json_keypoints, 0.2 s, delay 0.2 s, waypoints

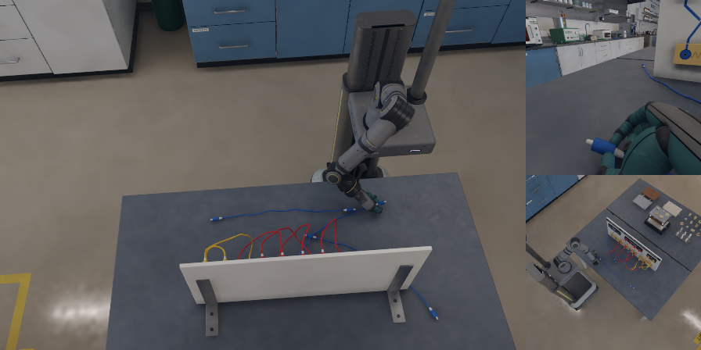R 391 -61 10, -14 72 -68, 98 19 0, 3, tips 14 27 90, 15 47 91, 5 37 58. Base. Camera 1230 -486 1574, -54 0 -84, 6 100 -3
{"arm": {"points": [408.0, -146.9, 92.5, 380.1, -63.2, 10.4, 402.4, -58.8, 10.4], "thumb": [14.3, 26.8, 90.1], "index": [15.5, 47.4, 91.0], "middle": [5.5, 36.8, 58.3]}, "base": [0.0, 0.0, 0.000]}

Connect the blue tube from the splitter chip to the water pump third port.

{"arm": {"points": [408.2, -146.7, 126.9, 380.8, -62.8, 44.9, 400.4, -58.8, 44.9], "thumb": [16.4, 42.1, 82.1], "index": [18.4, 33.5, 82.1], "middle": [5.5, 36.8, 54.1]}, "base": [0.0, 0.5, 0.000]}
